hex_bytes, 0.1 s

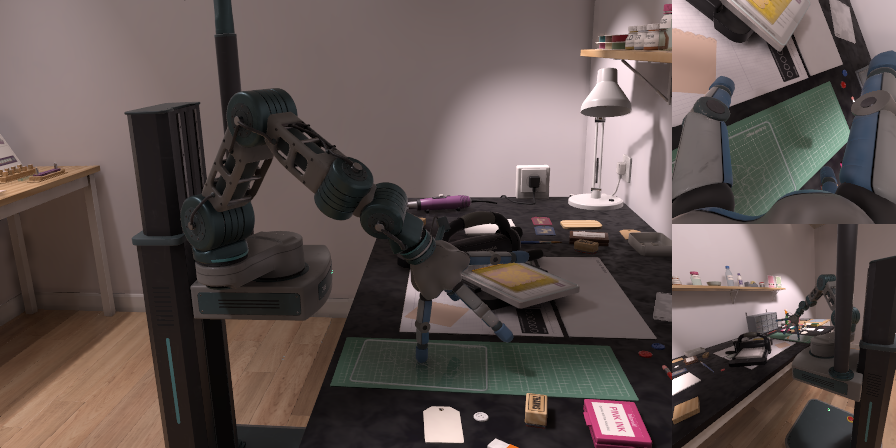R 226 452 1002, 61 77 15, 26 -1 -97, 160, tips 0 -93 158, 124 0 138, 0 94 157, -124 0 138. Base. Camera 534, -1 27 96, 100 5 0

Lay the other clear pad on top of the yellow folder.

74E79076F800800800000800800800800800800800800800800800800800800800
